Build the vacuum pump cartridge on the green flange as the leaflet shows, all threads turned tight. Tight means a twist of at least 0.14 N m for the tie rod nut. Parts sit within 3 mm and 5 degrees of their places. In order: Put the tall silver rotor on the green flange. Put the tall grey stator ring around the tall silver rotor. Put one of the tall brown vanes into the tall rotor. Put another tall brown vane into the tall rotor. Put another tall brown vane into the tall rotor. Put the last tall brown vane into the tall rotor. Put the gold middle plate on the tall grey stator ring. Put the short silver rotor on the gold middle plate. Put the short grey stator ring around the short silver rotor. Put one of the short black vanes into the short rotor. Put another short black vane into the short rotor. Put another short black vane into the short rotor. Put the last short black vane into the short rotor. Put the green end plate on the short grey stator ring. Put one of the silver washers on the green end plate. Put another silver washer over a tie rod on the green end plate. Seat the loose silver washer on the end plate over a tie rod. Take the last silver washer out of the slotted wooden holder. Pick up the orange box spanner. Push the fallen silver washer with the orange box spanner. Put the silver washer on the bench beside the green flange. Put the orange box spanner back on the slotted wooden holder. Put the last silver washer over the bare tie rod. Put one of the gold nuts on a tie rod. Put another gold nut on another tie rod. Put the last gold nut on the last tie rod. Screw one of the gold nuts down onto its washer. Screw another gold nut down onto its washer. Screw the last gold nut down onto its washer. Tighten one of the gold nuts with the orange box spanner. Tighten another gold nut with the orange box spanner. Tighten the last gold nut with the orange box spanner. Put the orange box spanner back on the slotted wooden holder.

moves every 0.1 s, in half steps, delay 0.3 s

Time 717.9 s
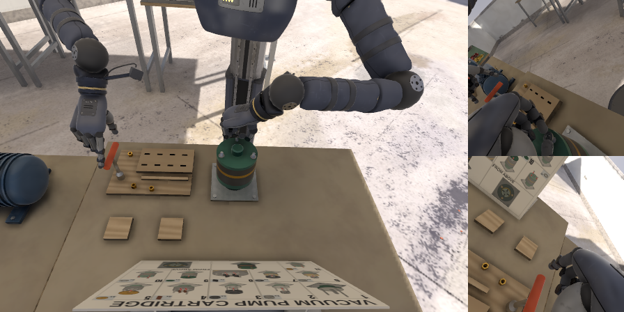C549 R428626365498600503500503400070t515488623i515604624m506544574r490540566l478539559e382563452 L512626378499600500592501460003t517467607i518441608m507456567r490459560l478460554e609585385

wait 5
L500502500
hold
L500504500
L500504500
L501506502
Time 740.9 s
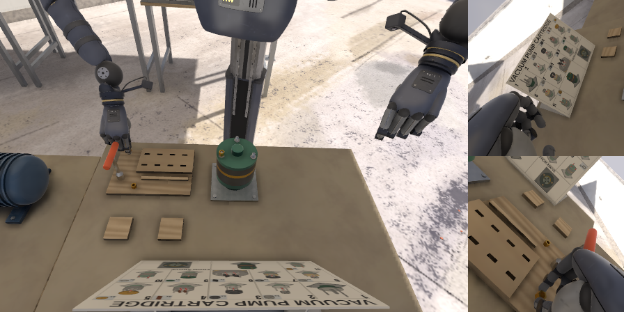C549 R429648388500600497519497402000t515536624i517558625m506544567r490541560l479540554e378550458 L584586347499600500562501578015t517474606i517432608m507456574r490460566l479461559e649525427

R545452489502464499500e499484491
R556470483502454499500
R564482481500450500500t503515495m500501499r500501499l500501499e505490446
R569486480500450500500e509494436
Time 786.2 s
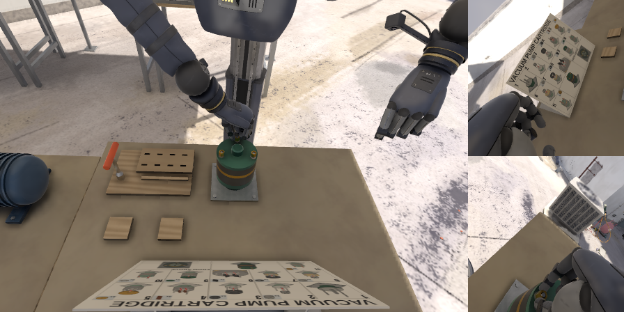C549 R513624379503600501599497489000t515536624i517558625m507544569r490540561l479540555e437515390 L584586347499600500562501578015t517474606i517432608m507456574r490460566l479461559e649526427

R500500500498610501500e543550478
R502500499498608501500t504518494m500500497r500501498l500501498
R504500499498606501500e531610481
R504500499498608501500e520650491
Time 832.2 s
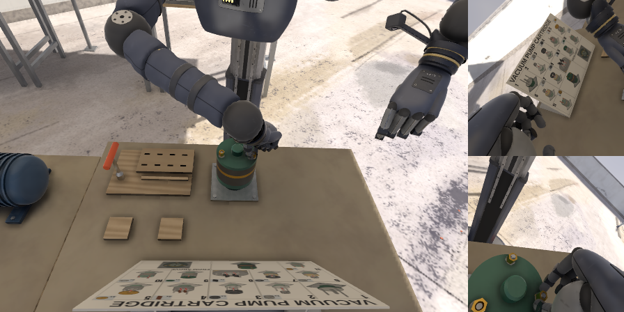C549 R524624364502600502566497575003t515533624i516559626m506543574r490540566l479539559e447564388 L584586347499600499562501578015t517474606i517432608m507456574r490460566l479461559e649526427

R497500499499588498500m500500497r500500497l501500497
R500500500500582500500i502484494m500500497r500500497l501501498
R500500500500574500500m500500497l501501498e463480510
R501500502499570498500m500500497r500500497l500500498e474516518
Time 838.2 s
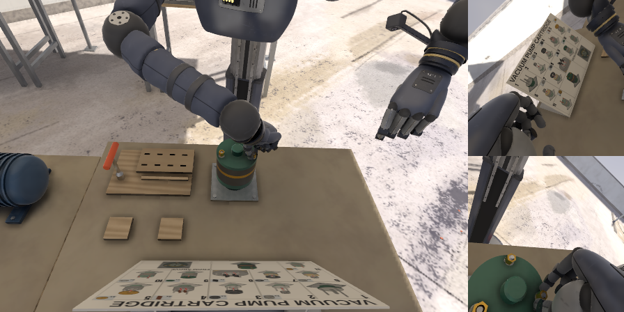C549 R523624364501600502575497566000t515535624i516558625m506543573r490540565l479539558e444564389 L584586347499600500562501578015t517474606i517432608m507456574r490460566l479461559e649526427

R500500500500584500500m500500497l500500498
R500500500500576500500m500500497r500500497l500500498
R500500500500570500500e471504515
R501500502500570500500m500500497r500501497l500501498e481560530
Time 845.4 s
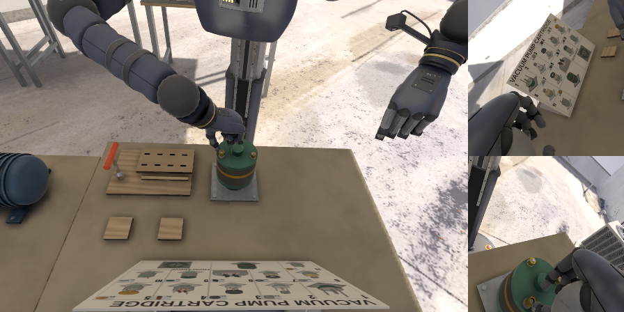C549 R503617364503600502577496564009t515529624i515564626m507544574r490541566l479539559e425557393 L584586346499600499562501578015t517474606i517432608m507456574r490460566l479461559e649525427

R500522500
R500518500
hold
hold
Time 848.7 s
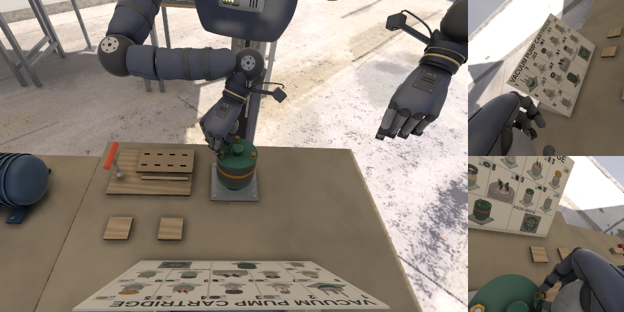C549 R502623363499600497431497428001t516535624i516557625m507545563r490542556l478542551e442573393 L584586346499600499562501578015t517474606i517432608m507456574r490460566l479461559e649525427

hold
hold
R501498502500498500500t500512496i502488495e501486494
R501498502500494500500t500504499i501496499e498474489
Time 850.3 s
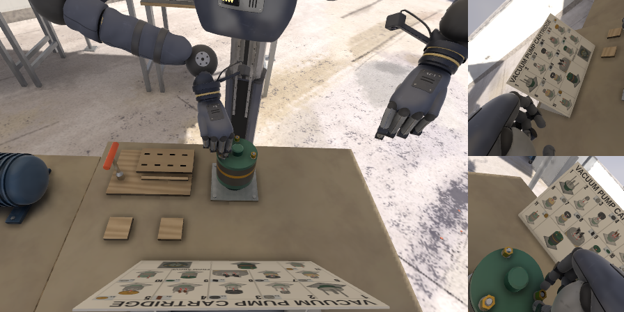C549 R502624364500600498555498416008t515531624i515563626m507544567r490540561l478540554e413544397 L584586347499600499562501578015t517474606i517432608m507456574r490460566l479461559e649525427

R499500498501478497500m500500502r500500502
R500500500500480500500r500500502l500500501
R500500500500480500500r500500502l500501501
R502500499500480500500m500500501r500500502
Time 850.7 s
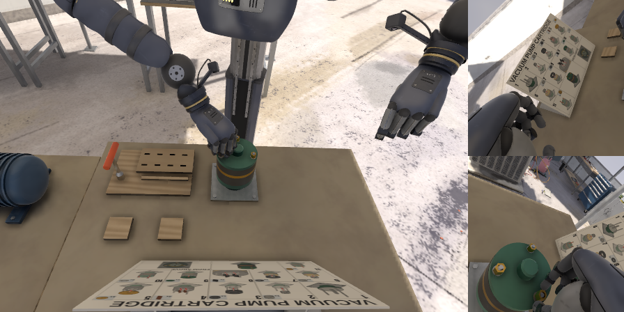C549 R502623364503600499587497450008t515531624i515563626m506543573r490540564l479538557e417530395 L584586346499600499562501578015t517474606i517432608m507456574r490460566l479461559e649525427

R501498497500482500500l500501501
R501498497500482500500e576438487
R500498500500480500500l500500501e553462493
R499500503500480500500e519490497
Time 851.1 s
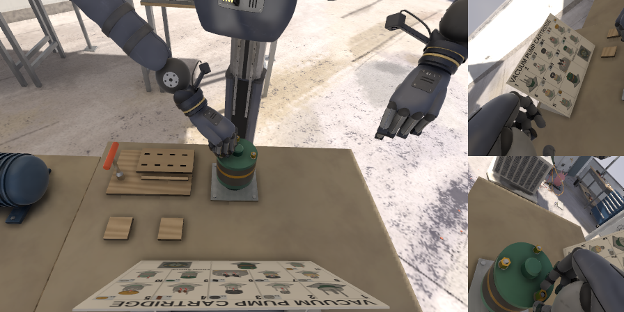C549 R502623363503600499592497462008t515531624i515563626m506543574r490540566l479539559e429517392 L584586347499600499562501578015t517474606i517432608m507456574r490460566l479461559e649525427

R498500501500468500500e509504496
R497500499500446500500e516510492
R497502502501432502500e521518488
R501502502501418502500e514536485
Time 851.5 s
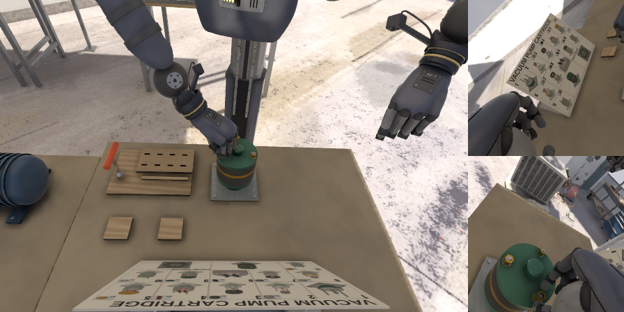C549 R503623363504600499598496482008t515531624i515563626m506543574r490540566l478539560e436513391 L584586347499600499562501578015t517474606i517432608m507456574r490460566l479461559e649525427

R501500502500406500500e509560482
R497500499500408500500e512566482
R496502501501420502500e518568483
R497500502501448502500
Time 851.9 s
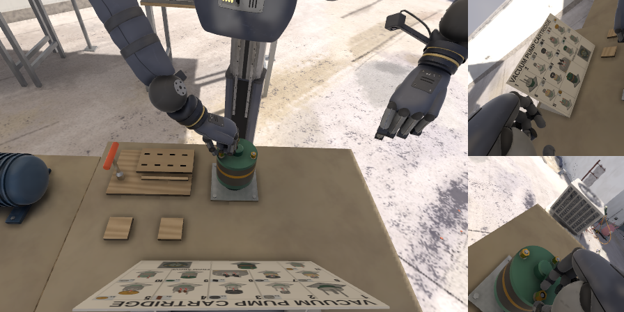C549 R503623363503600501594497533008t515531624i515563626m506543574r490540566l478539560e439521388 L584586347499600499562501578015t517474606i517432608m507456574r490460566l479461559e649525427

hold
R501498502500496500500
hold
Ri500497500
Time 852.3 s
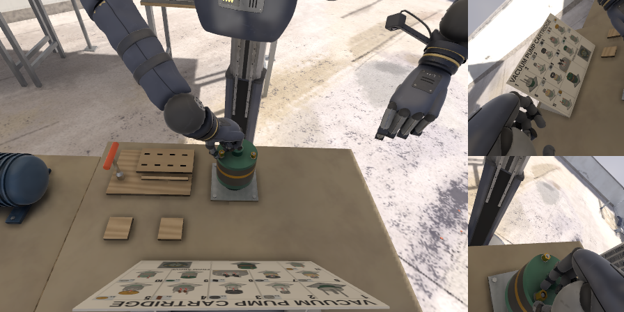C549 R502623363502600502568497573008t515531624i515563626m506543574r490540566l478539560e442530385 L584586346499600499562501578015t517474606i517432608m507456574r490460566l479461559e649525427

R500502500500502500500t500504501i500494500e493510500
R500502500500504500500i501494500e487512502
R498500501500504500500t500505500i501493500e491506501
R498500501500504500500t500506499i500498499e491506501
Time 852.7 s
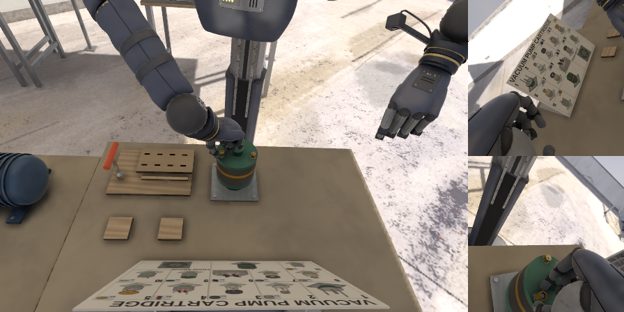C549 R502623364502600502568497574007t515531624i515562626m506543574r490540566l478539560e441530385 L584586347499600499562501578015t517474606i517432608m507456574r490460566l479461559e649525427

R500500500500518500500t500504499i500494498e473510506
R499500498500536500500t501510497i502488496m500500498r500500498l501501499
R497500499500560500500t502516494i503482493m500500497r500500497l501500497
R499500498500586500500t502518493i503480492m500500497l501500497
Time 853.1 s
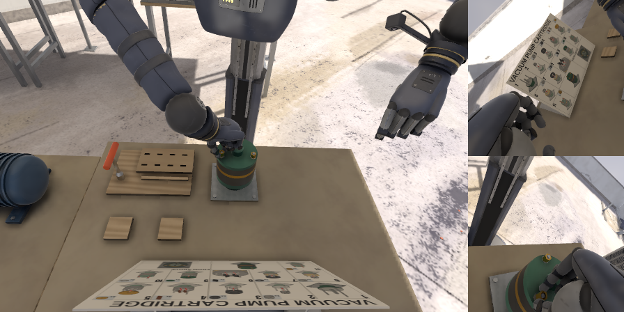C549 R502623364502600502573497568002t515534625i516559626m506543574r490540566l478539560e438532386 L584586347499600499562501578015t517474606i517432608m507456574r490460566l479461559e649525427

R500500500500600500500m500500497r500500497l501500497
R500498500499604498500m500500497r500500497
R502498499499604498500m500500497l500500498
R502498499500602500500m500500497r500500497l500500498
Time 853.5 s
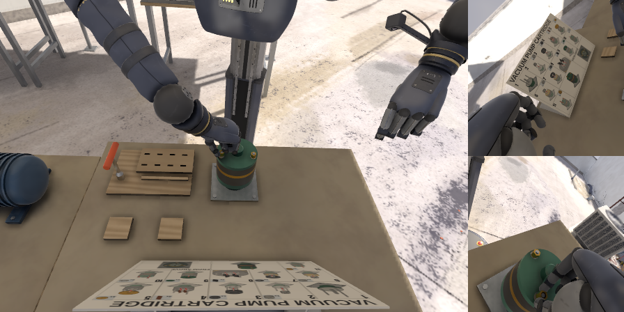C549 R502623364503600502597497526000t515536624i516558626m506544571r490540563l479539557e428526390 L584586347499600499562501578015t517474606i517432608m507456574r490460566l479461559e649525427

R502498496498602501500e557448495
R502498496497604499500t503518494m500500497r500501497l500501498e540482492
R499498498498604501500i503483494m500500497l500501498e511526488
R499500498498602501500e489572483
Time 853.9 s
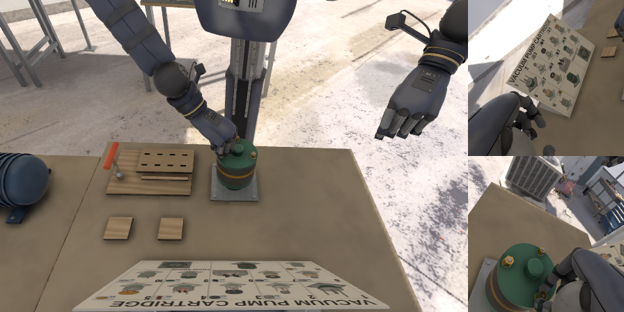C549 R503623364504600500587497450001t514535624i516557626m507544568r490540560l479539554e435513391 L584586346499600500562501578015t517474606i517432608m507456574r490460566l479461559e649525427

R499500498499600503500t504520493m500501498r500501498l500501499e480608482
R500500500501602502500e490640485
R499500498501604502500e517638489
R498500501499602503500i503482492m500500499r500502499l500501499
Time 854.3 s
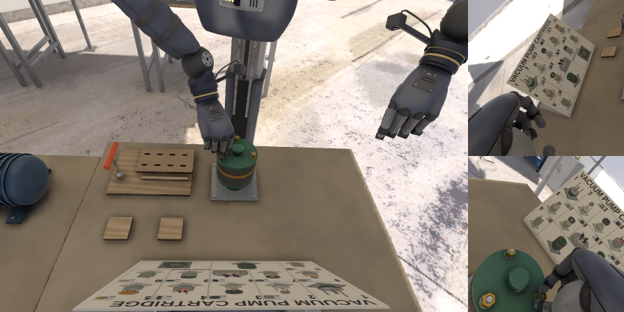C549 R503623363502600497526496404001t514535624i516557626m507544565r490541558l479540552e434526388 L584586347499600499562501578015t517474606i517432608m507456574r490460566l479461559e649525427

R500500500499592503500e564556488
R501500502498580501500e557530491
R499500503498552501500t502518494
R498500501500520500500
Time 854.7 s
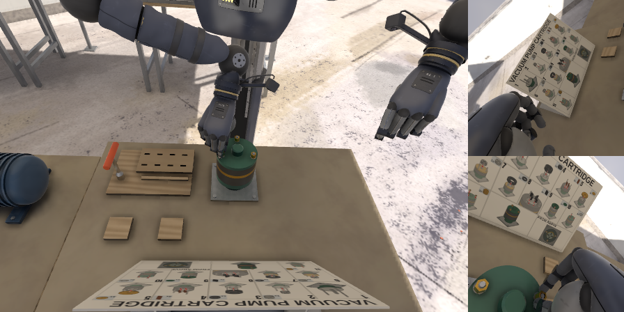C549 R503623363499600498445498417001t515535624i516557626m507545563r490543556l478542551e442548386 L584586346499600500562501578015t517474606i517432608m507456574r490460566l479461559e649525427

R498500501500504500500
hold
Rt502516495i503483494
R500500500500498500500t500507498i501492498
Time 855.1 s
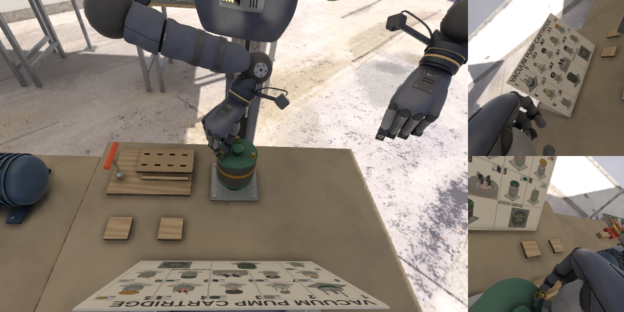C549 R502624363498600498426497432001t515535624i516558626m507545563r490543556l478542551e446551385 L584586346499600500562501578015t517474606i517432608m507456574r490460566l479461559e649525427

R500500500500494500500t500499500i500501500
R498500501500480500500t500498500i500501500
R498500501500460500500t500497500i500502499e478472500
R499500498500430500500t500496500i500503499
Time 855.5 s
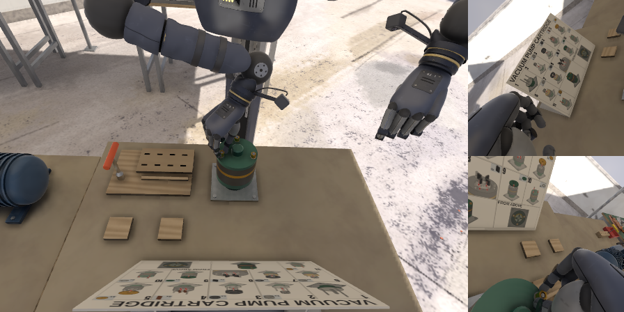C549 R503623363498600498427497432002t515535625i516558626m507545563r490543556l478542551e446551385 L584586346499600500562501578015t517474606i517432608m507456574r490460566l479461559e649525427

R499500498500402500500t500496500i499504499m500500502r500499502l500499501e424464516
R498498501502388499500t500498500m500499507r500498506l501498505e393496534
R497498502502384499500m500500505r500499505l500499504
R496500501499386498500m500500503r500499503l501498504
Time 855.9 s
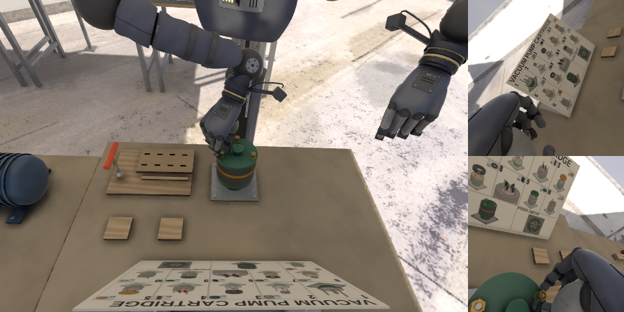C549 R503624363499600497460497408007t515531625i516562625m507545563r490543556l478542551e436544387 L584586346499600500562501578015t517474606i517432608m507456574r490460566l479461559e649525427

R499498498499390498500i500499500m500498504r500498504l501498503e443442529
R502498499501398497500m500498504l501499503e478424515
R503498498501408497500e522402497
R501498497499416498500m499501502r500500502l500500501
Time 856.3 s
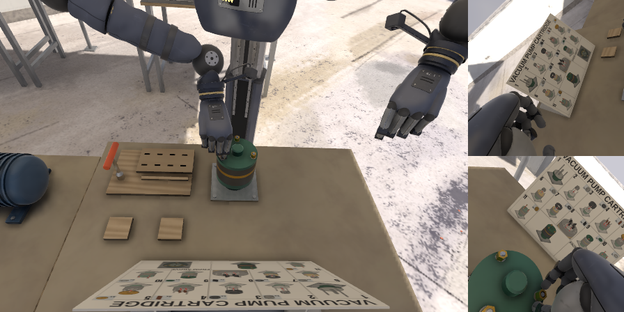C549 R502624364501600498552498415009t515530625i515564625m507543569r490540562l479539556e418537394 L583585347499600499562501578015t517474606i517432608m507456574r490460566l479461559e649525427

R497496495499428498500l500500501
R499496496501440497500l500500501e582436485
R501498497502448499500m500501501e555472489
R498500501501450502500e526498492
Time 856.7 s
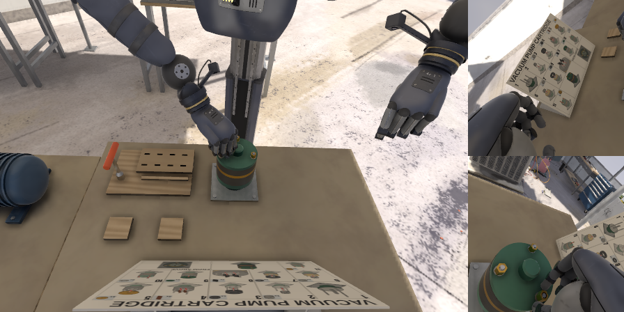C549 R502624364503600498593497463008t515530625i515564625m506543573r491539565l479539558e429517392 L584586347499600499562501578015t517474606i517432608m507456574r490460566l479461559e649525427

R497500502500444500500r500501501l500500501e516512492
R501500502502420499500m500500501e514536485
R501500502502398499500e511564480
R498502501501402502500e509576482
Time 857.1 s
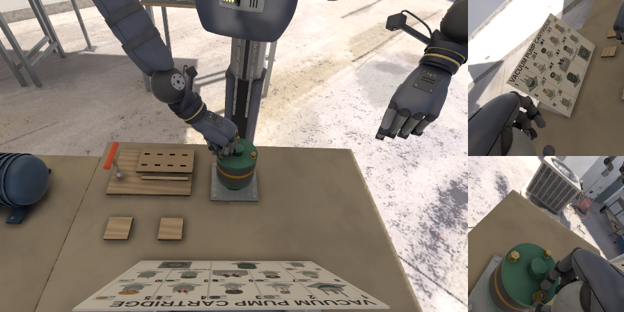C549 R502623363503600500600497504009t515530625i515564625m506543574r491540566l479539559e438515390 L584586347499600499562501578015t517474606i517432608m507456574r490460566l479461559e649525427

R497502499499420503500e508570487
R497500499499456503500
R497500502500486500500
hold
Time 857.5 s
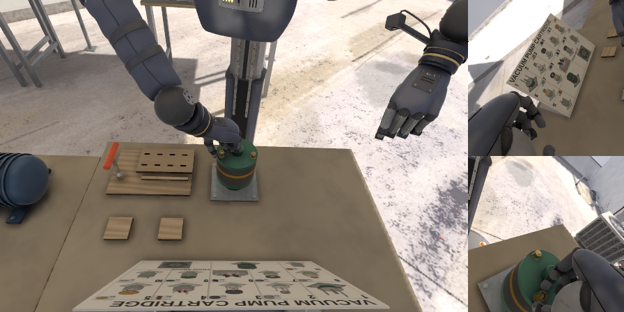C549 R502623363502600502574497567009t515530625i515564625m506543574r491540567l479539560e440529386 L584586346499600500562501578015t517474606i517432608m507456574r490460566l479461559e649525427

hold
R500500500500502500500t500506500i501496500
R500500500500504500500e491506501
R500498500500506500500t499506500i500496500e491504501
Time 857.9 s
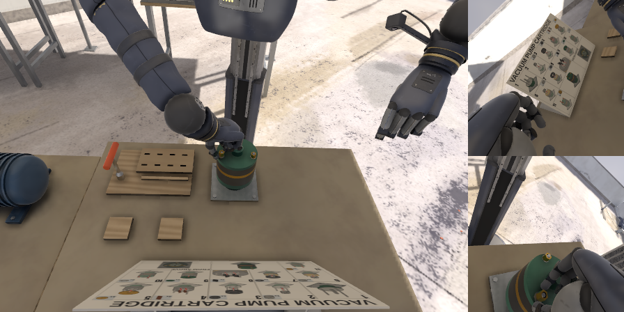C549 R502623364502600502570497571009t515530625i515564625m506543574r491540567l479539560e440531386 L584586347499600499562501578015t517474606i517432608m507456574r490460566l479461559e649525427

R500498500500508500500t500505500e489502502
R500500500500524500500t500504499i500497499e480494506
R501500502500548500500t501510497i501490497m500500498r499500497l500501498
R501500502500578500500t502516493i503485494m500500497l501500497
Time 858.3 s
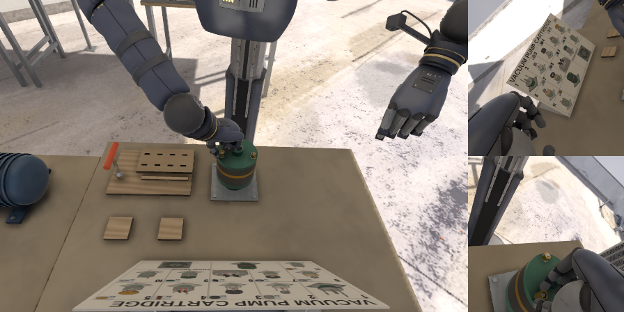C549 R502623363502600502572497569002t515535625i516561626m506543574r491540567l479539560e438531386 L584586346499600500562501578015t517474606i517432608m507456574r490460566l479461559e649525427

R500500500500602500500t502517493i503484494m500500497r500500497l501501497
R500498500499614498500t502518493i503484494m500500497r500500497l501501497
R503498501499616498500m500500497r500500497
R504498499499616498500m500500497r500500497l500500498
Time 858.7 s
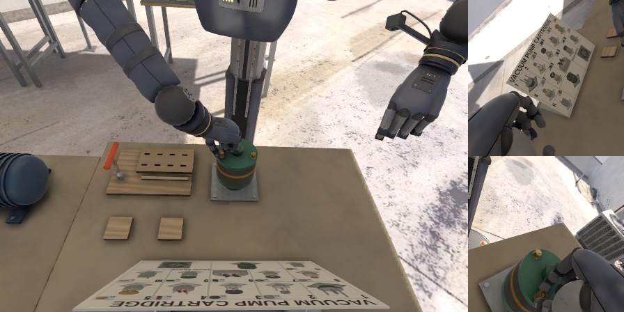C549 R502624364502600501598497520000t515536624i516559625m506544572r490540564l479539557e430525390 L584586346499600500562501578015t517474606i517432608m507456574r490460566l479461559e649525426

R503498498500614500500m500500497r500500497l500500498
R502498496498614501500e553482488
R504498495497612502500t504518494m500500497r500501497l500501498e513536484
R501500497498608501500e489582481
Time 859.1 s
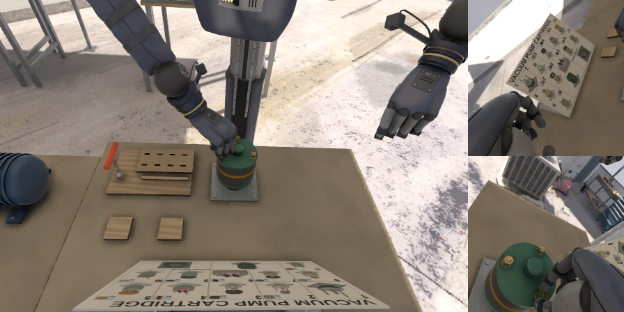C549 R502624364504600499584496446000t514536624i517558625m506544569r490540560l479540555e436512391 L583586347499600500562501578015t517474606i517432608m507456574r490460566l479461559e649525426

R501500497501606502500i501487495m500500497l500501498e495604479
R502500499501606502500t504520493r500501499e509628482
R502500499499608503500e532626486
R500500500499602503500t503519493m500501498r499501499
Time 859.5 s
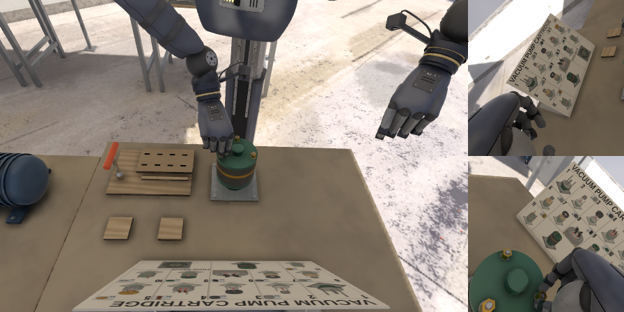C549 R502624363502600497516497401000t515535624i517558625m506544565r490541557l478541552e436527387 L584586347499600499562501578015t517474606i517432608m507456574r490460566l479461559e649525427

R500500500498590501500
R500500500498562501500
R500500500500526500500
hold
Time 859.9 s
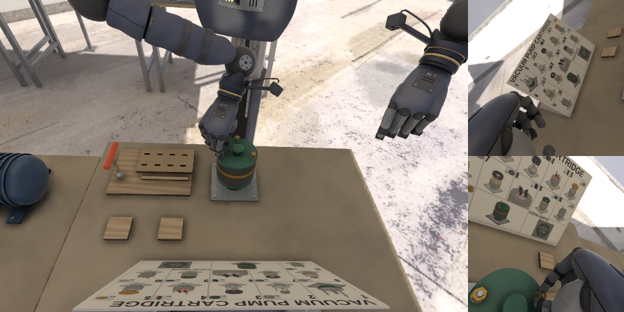C549 R503624364499600498441497419000t515536624i516558625m506544563r490542556l478541551e445548385 L584586347499600499562501578015t517474606i517432608m507456574r490460566l479461559e649525426

hold
Rt502517494r500501499
Rt501508498i501493498
R497498499500494500500t500499500i500501500r500499500
